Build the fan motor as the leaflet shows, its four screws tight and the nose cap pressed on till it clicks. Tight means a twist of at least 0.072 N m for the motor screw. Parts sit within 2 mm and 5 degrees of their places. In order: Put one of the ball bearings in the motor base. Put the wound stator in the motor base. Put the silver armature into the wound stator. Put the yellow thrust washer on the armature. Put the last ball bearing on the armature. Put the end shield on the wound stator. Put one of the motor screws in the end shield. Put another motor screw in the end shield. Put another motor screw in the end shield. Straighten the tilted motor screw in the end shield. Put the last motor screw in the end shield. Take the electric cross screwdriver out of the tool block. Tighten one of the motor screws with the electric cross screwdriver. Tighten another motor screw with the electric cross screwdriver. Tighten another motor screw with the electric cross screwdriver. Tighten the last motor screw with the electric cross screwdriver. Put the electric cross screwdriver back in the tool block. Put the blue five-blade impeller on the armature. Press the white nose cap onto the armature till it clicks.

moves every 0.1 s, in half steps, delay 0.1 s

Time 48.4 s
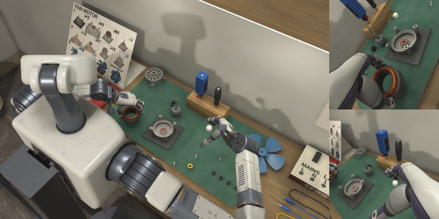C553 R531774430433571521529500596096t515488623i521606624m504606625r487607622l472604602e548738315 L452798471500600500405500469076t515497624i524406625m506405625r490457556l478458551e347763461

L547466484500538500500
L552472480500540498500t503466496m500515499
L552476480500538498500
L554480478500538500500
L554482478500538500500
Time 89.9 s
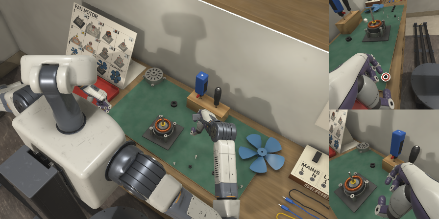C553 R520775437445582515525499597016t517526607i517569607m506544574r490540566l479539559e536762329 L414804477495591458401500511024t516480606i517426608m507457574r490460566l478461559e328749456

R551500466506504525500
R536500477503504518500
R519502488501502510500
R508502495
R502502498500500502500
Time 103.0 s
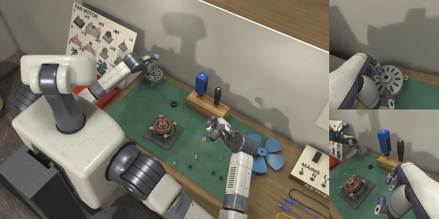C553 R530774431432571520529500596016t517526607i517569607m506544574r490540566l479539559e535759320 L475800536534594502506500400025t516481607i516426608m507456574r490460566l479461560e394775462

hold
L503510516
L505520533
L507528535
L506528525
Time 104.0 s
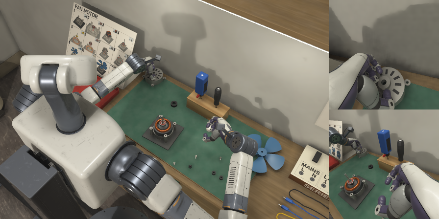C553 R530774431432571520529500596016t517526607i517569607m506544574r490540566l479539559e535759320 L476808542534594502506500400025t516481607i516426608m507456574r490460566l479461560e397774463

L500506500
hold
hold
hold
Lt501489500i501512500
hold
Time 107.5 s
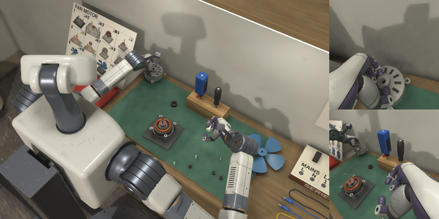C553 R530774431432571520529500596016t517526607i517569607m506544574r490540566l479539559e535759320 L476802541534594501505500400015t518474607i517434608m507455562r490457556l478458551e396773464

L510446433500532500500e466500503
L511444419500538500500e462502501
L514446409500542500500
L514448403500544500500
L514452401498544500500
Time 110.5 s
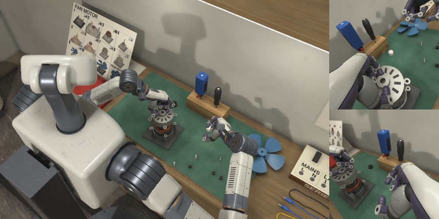C553 R530774431432571520529500596016t517526607i517569607m506544574r490540566l479539559e535760320 L488784458513594469408500462015t517474607i517434608m507455562r490457556l478458551e386777460

L500534500
L500532500
L498526500
L500518500
L500514500
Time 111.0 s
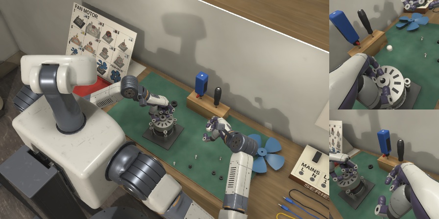C553 R530774431432571520529500596016t517526607i517569607m506544574r490540566l479539559e535760320 L488792458513594469408500462015t517474607i517434608m507455562r490457556l478458551e383778457

L500508500
hold
L500500500
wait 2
L500504498500498500500
L500510498500496500500
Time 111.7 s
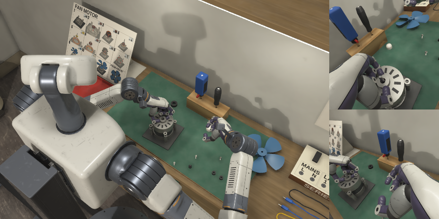C553 R530774431432571520529500596016t517526607i517569607m506544574r490540566l479539559e535760320 L488794458513594469408500462015t517474607i517434608m507455562r490457556l478458551e382779456

L500512498
L500508500500498500500
L500504500
L500504500
L500504500
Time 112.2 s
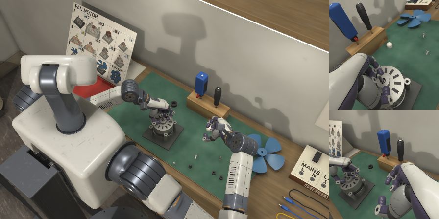C553 R530774431432571520529500596016t517526607i517569607m506544574r490540566l479539559e535760320 L488797458514594469408500460015t517474607i517434608m507455562r490457556l478458551e382779455

L500504498
hold
hold
R491508493500496494500t500505500i500495501 L500502500t500493498i502510496
R479516488501494484500 Lt500498499i501504499
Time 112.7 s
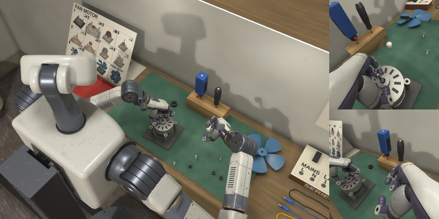C553 R530774431432571520529500596016t517526607i517569607m506544574r490540566l479539559e535760320 L488797458514594469408500460015t517474607i517434608m507455562r490457556l478458551e381779454

R466526479502490476500 Lt500501500i500499500
R458534474503488468500i500497500 L500498498t499503500i499497500
R452540470503486464500 L500478498t499506501i499495500
R448544470503484462500t500498499i500497498 L500454500t499506501i499493499m500501505r500500503l501502502
R446544469503484462500t501503498i501494497m500500498r500500498l500501499 L496426506496498498500t500502499i499496499m500502507r500501504l501503503
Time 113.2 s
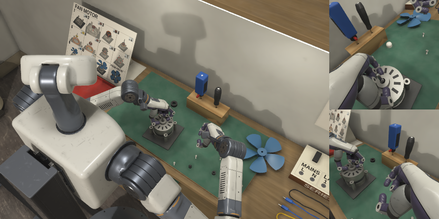C553 R522781426447583517520493598008t517531607i518563608m506544574r490540566l479539559e533758314 L488796458514594469408500460019t516477607i517431609m507455562r490457556l478458551e382779455

R446546469503484460500t500500499i500498499m500499500r499500500l500501500 L487412513492496495500i500498499m500501508r500502507l501502506
R445546467503486460500t500503499i500497499m500500499r500500499l500500499 L461416535485494493500m500500506r500501504l500501505
R445546467503486460500t500499501i500503501m500500502r500500501l500500501 L433432557479492490500i500501500m500500505r500500504
R443544467503484460500 L412456575475490488500r500500502l500500502
R442542469503484462500t500499501 L405476580475490486500r500500502
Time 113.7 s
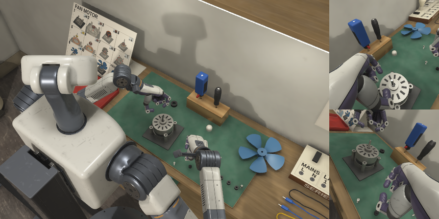C553 R510793418475596514504487599004t517532605i518560607m507544573r490540565l479539559e526758305 L482778463519590461410501456023t516479606i517427607m507457573r490459563l478461557e379776461

R446540469501486464500i499501501 L403490580475490486500r500500502l500500502
R452538470501486466500 L403498580477490488500e411480483
R462530475502490472500 L407502579477490488500r500501501
R471522482502492480500 L416504571479490490500
R483512491501496488500 L433504559483492491500l501500500
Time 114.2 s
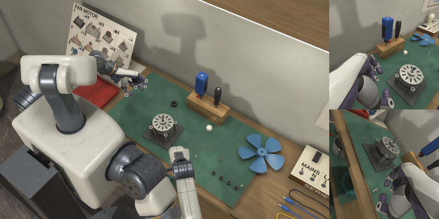C553 R499802411502599515488486598007t518531606i518563608m507544574r490540566l479539560e515762299 L459774482533578447414501448022t516479606i517428608m507457574r490459566l478461560e356771458

L452502542489494493500
L474502524492498497500
hold
hold
hold
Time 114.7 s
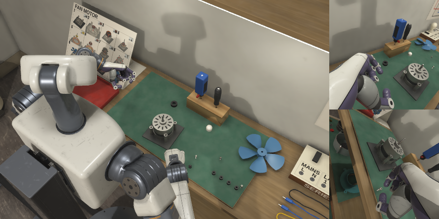C553 R497804409507599515486486598007t518531606i518563608m507544574r490540566l479539560e512762298 L449774491539571441417500445022t516479606i517428608m507457574r490460566l479461560e350768457

hold
R503500510
R508502523
R511512531
R511522531
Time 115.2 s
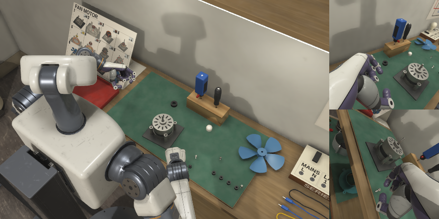C553 R498804412507599515486486598007t518531606i518563608m507544574r490540566l479539560e512764299 L449774491539571441416500445022t516479606i517428608m507457574r490460566l479461560e350768457

R510528529
R508528525 L498500500
R505528514
R503526506
R500522500
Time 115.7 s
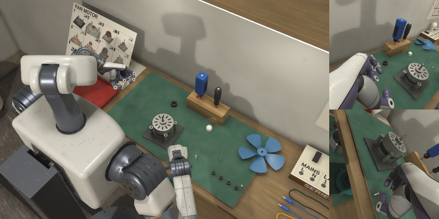C553 R500811418507599515486486598007t518531606i518563608m507544574r490540566l479539560e512768305 L449774491539571441416500445022t516479606i517428608m507457574r490460566l479461560e350768457

R500518500
R500512500
hold
hold
R500500500
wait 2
Rt500505500i501495500
hold
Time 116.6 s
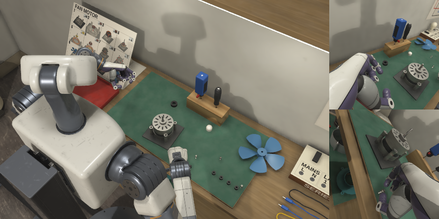C553 R500814418507599515486486598007t518531606i518563608m507544574r490540566l479539560e511769305 L449774491539571441416500445022t516479606i517428608m507457574r490460566l479461560e350768457

Ri501495500
Ri500495500
Rt500501500i500495500
Rt500497500i500499499
Rt500500499i500498498m500500499r500500499l500500499
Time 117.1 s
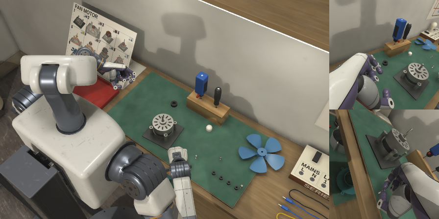C553 R500814418507599515486486598000t517536607i518556609m507544574r490540566l479539560e511769305 L449774491539571441416500445022t516479606i517428608m507457574r490460566l479461560e350768457

Rt501502498i501498498m500500497r500500497l500500497
Rt501504498i501496498l501500497
Rt500503499m500500497r500500497
Rm500500497r500500497l501501498
Ri500497499m500500497l500500498
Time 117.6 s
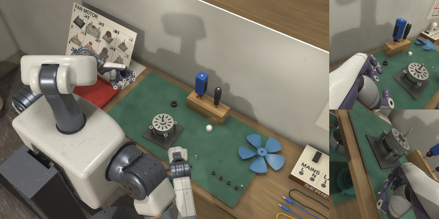C553 R500814418507599515486486598000t518535606i519555607m507544571r490540563l479539557e511769305 L449774491539571441416500445022t516479606i517428608m507457574r490460566l479461560e350768457

R500500500t500501499i500498499m500500497r500501497l500500498
Rl500501499
Rr500501499
Ri500497499
hold
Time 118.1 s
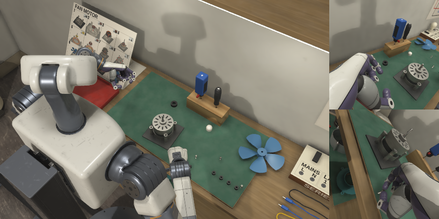C553 R500814418507599515486486598000t518535606i519554607m507544568r490541559l479541554e511769305 L449774491539571441416500445022t516479606i517428608m507457574r490460566l479461560e350768457

hold
hold
hold
R500496500
R500490500
R500482500
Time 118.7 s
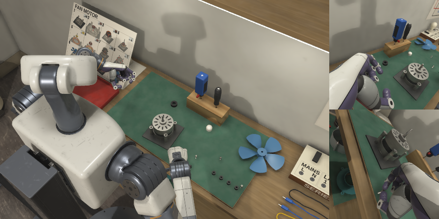C553 R500814418507599515486486598000t518535606i519554608m507544568r490541560l479541554e511769305 L449774491539571441416500445022t516479606i517428608m507457574r490460566l479461560e350768457

R500478500
R500476500
R500478500
R500484500
hold
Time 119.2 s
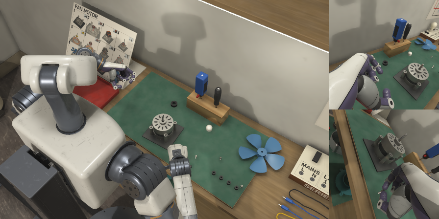C553 R500808418507599515486486598000t518535606i519554608m507544567r490541560l479541554e513768306 L449774491539571441416500445022t516479606i517428608m507457574r490460566l479461560e350768457

hold
hold
R501482508498498500500
R500464522
R502446548496496500500
R500444572494496500500
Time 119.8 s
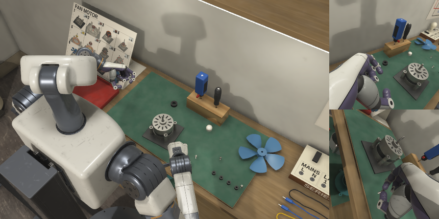C553 R500805419507599515485487598000t518535606i519554608m507544567r490541560l479541554e514769308 L449774491539571441416500445022t516479606i517428608m507457574r490460566l479461560e350768457

R502444595492496499500
R501450604492496499500
R503460613492496497500
R503470613492496497500
R501490608492496499500
